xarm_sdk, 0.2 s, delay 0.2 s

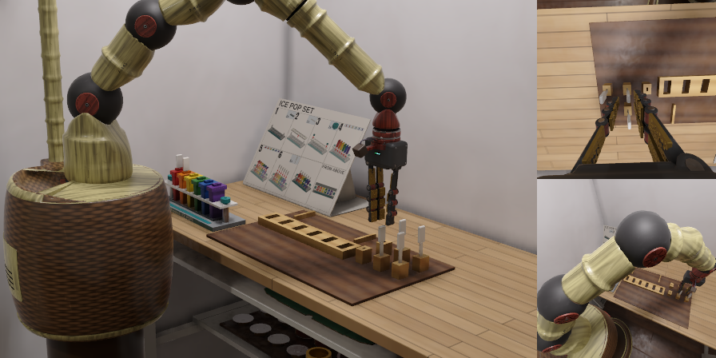R 616 -343 146, 0 0 -100, -24 97 0, 30. Base. Camera -406 -1923 767, 40 87 -28, 91 -42 0
arm.set_servo_cartesian([616.5, -342.9, 146.0, 180.0, 0.1, -166.2])
arm.set_gripper_position(193)
base.move(0.0, 0.0, 0.0)

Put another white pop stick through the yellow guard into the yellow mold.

arm.set_servo_cartesian([616.6, -340.5, 145.9, 180.0, 0.1, -166.2])
